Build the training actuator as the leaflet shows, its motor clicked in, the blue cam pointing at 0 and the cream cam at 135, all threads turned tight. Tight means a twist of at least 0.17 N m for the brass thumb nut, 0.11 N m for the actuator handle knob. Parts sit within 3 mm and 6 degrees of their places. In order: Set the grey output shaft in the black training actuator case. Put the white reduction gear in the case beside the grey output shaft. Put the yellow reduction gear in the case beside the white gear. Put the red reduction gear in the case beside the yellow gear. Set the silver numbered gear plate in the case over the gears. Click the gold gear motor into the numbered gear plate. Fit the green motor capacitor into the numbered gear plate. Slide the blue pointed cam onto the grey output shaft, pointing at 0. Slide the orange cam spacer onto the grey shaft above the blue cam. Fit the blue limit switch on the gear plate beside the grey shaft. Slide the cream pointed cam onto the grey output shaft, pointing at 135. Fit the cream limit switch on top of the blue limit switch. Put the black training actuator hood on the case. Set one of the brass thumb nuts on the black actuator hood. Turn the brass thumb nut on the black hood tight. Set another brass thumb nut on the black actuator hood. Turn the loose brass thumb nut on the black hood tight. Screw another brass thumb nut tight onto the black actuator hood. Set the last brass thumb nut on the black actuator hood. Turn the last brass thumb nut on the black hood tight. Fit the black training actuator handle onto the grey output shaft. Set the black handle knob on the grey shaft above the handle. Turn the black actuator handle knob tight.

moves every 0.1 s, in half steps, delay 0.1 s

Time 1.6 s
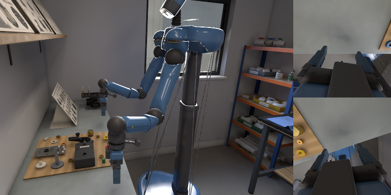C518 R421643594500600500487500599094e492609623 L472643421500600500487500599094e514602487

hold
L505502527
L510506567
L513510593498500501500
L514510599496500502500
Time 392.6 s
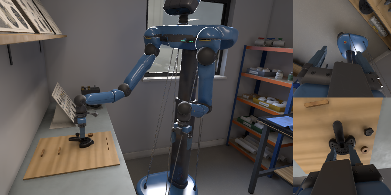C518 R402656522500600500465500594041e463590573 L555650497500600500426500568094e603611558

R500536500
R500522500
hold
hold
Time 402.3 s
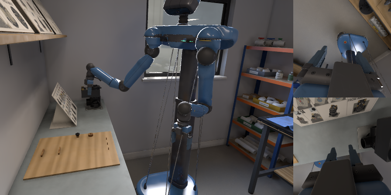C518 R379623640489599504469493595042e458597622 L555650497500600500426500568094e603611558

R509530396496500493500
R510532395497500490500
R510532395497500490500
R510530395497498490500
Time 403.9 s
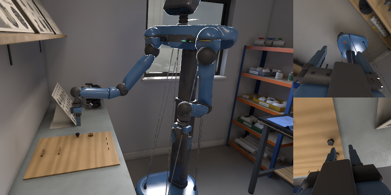C518 R386652548500600501469499595042e456590584 L555650497500600500426500568094e603611558

R502526470
R501524488
R502518499
R501510502
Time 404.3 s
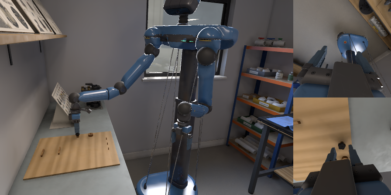C518 R386657542500600500469500595042e455588582 L555650497500600500426500568094e603611558

hold
hold
hold
R500512500500498500500
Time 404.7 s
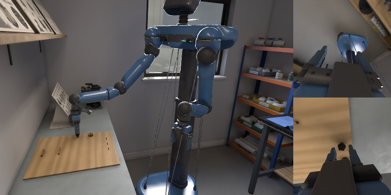C518 R386658542500600500469500595042e455588582 L555650497500600500426500568094e603611558

R500524500
R500526500
R500522500
R500514500
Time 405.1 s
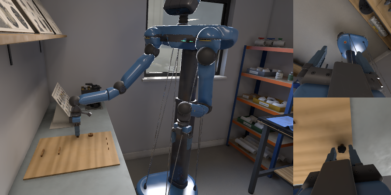C518 R386663542500600500468500595042e454587581 L555650497500600500426500568094e603611558

hold
hold
R500498500500500500460
hold
hold
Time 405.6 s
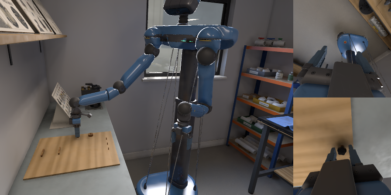C518 R386664542500600500468500595042e454587581 L555650497500600500426500568094e603611558

hold
hold
hold
hold
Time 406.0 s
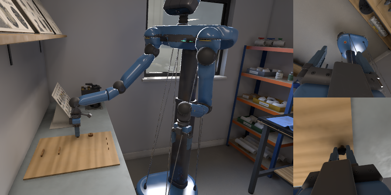C518 R386664542500600500468500595026e454587581 L555650497500600500426500568094e603611558

hold
R500480500
R500460504
R499444528
R497438558
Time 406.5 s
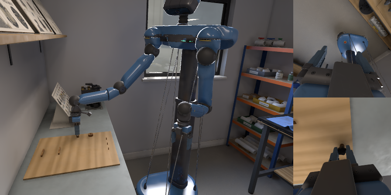C518 R386658543500600500468500595026e456590583 L555650497500600500426500568094e603611558

R495448582500500500500
R494462596
R494468600
R494470600
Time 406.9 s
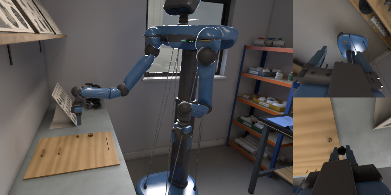C518 R385648562500600500468500595026e459596593 L555650497500600500426500568094e603611558

R493470599
R493468599
R493468599
R493468599
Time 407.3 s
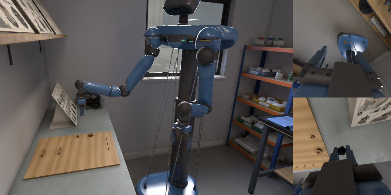C518 R384641584500600500468500595026e460598603 L555650497500600500426500568094e603611558

R491468599
R491468599501500502500
R490468598501500506500
R490468598502500508500
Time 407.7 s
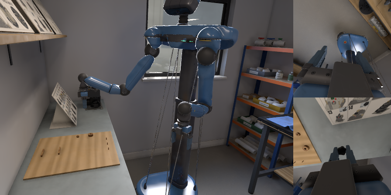C518 R382634606498600500468500595026e459598611 L555650497500600500426500568094e603611558

R491468599503500510500
R490468598504502512500
R490468598503502510500
R491466599504500507500
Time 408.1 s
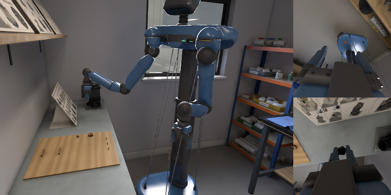C518 R380627628491600501469496595026e459598620 L555650497500600500426500568094e603611558

R491468599503500505500
R491468599505500504500
R491468599
R493468599504500500500
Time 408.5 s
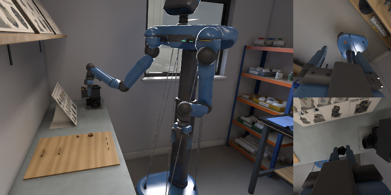C518 R378620650487599504469492595026e455594630 L555650497500600500426500568094e603611558

R493468599
R495468598501502497500
R495468598501502493500
R495468598499500489500
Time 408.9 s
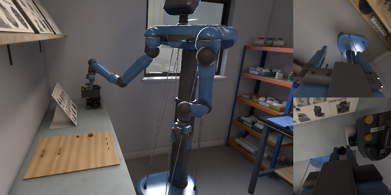C518 R377613672489599505469492595026e449585641 L555650497500600500426500568094e603611558

R497468594495500487500
R498470591493500486500
R497476585495500491500
R496482574500500496500
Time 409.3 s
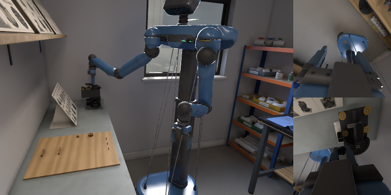C518 R376606693499600500469499595026e442568655 L555650497500600500426500568094e603611558

R497494554
R497502533
R499510516
R500512504
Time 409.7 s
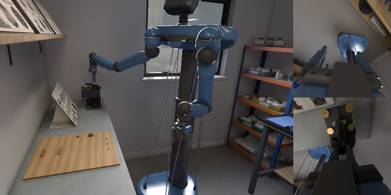C518 R375605704500600501469500595026e441560659 L555650497500600500426500568094e603611558

R499512498
R501508497
R502504499
hold
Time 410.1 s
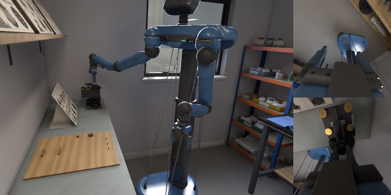C518 R375608703500600501468499595026e441561659 L555650497500600500426500568094e603611558

hold
hold
R500504500
R497508499
R499512498
